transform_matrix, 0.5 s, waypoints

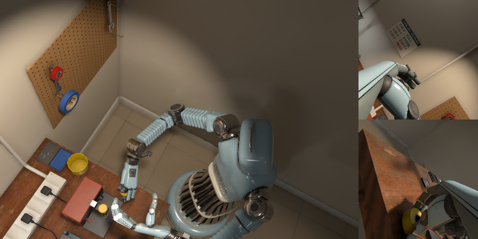R 527 -111 24, 32 -5 -94, 25 97 4, 52, tips 16 56 129, 26 124 128, 7 125 127, -9 62 66, -21 61 58. L 544 28 520, -17 -98 9, -98 18 6, 108, tips 16 -23 126, 25 -155 127, 7 -155 127, -11 -156 122, -28 -156 103. Camera 655 203 1637, -29 -34 -90, -93 32 18
right matrix: -0.912 0.249 0.325 0.527 0.247 0.968 -0.047 -0.111 -0.326 0.037 -0.945 0.024; gripper: 0.052; thumb: 0.016 0.056 0.129; index: 0.026 0.124 0.128; middle: 0.007 0.125 0.127; ring: -0.009 0.062 0.066; little: -0.021 0.061 0.058
left matrix: 0.077 -0.982 -0.171 0.544 0.073 0.176 -0.982 0.028 0.994 0.063 0.086 0.520; gripper: 0.108; thumb: 0.016 -0.023 0.126; index: 0.025 -0.155 0.127; middle: 0.007 -0.155 0.127; ring: -0.011 -0.156 0.122; little: -0.028 -0.156 0.103

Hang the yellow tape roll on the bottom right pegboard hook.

right matrix: -0.854 0.349 0.386 0.513 0.346 0.935 -0.081 -0.169 -0.389 0.065 -0.919 0.103; gripper: 0.037; thumb: 0.017 0.070 0.127; index: 0.025 0.112 0.127; middle: 0.007 0.112 0.125; ring: -0.009 0.063 0.059; little: -0.021 0.061 0.052
left matrix: 0.076 -0.982 -0.170 0.544 0.073 0.176 -0.982 0.028 0.994 0.062 0.085 0.520
